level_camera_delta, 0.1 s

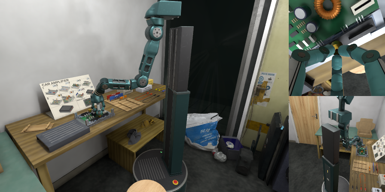R -342 518 1015, 1 100 0, 98 -1 -21, 8, tips 0 -13 153, 10 6 152, -10 6 152. Base. Camera 1422, 0 35 94, 100 0 0

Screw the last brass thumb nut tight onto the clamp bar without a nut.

R500504501499500501501t500499500i501500500m500501500 B500500500
